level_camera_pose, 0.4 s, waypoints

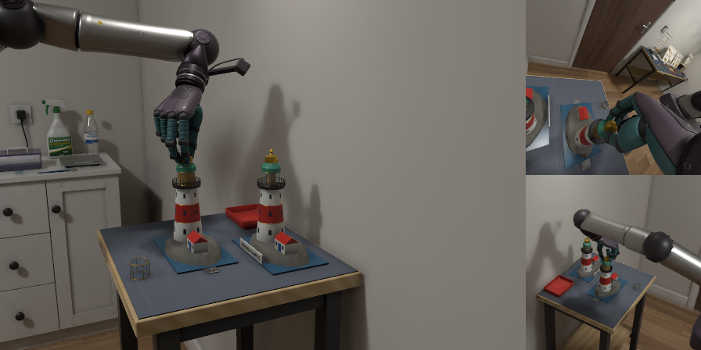R -148 158 891, 0 100 0, -29 0 -96, 16, tips 15 30 124, 24 61 125, 5 61 125, -10 40 63, -21 39 57. Base. Camera 346, 0 22 98, 100 -1 0
R463540473500600500471500404016t500500500i500500500m500500500r500500500l500500500 B500500500

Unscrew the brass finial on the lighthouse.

R463539473500600500488500401001t503525491i498487496m500487495r500500496l500501496
